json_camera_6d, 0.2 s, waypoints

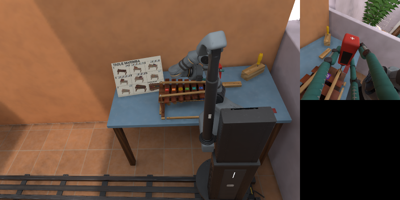R 441 -175 1374, 96 -1 27, 26 -26 -93, 60. Base. Camera 1329, -15 -67 -73
{"arm": {"position": [0.441, -0.175, 1.374], "rotation": [-0.077, -0.966, 0.246, 0.259, -0.258, -0.931], "gripper": 0.060}, "base": [0.000, 0.000, 0.000]}

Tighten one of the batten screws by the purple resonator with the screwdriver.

{"arm": {"position": [0.443, -0.173, 1.378], "rotation": [-0.072, -0.964, 0.256, 0.261, -0.266, -0.928], "gripper": 0.051}, "base": [0.000, 0.001, 0.000]}
